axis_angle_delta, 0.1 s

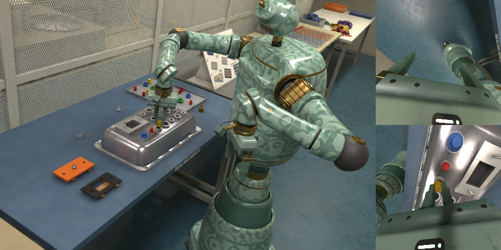R 458 -22 130, -1 0 -100, 98 -21 -1, 16. L 294 383 211, 0 0 -100, 0 -100 0, 110. Base. Camera 729 1237 839, -26 -84 -48, -97 21 15

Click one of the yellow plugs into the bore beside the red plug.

right position: 0.0 -0.1 -0.3; gripper: 0.0
left position: 0.0 0.0 0.0
base: 0.0 0.0 0.0
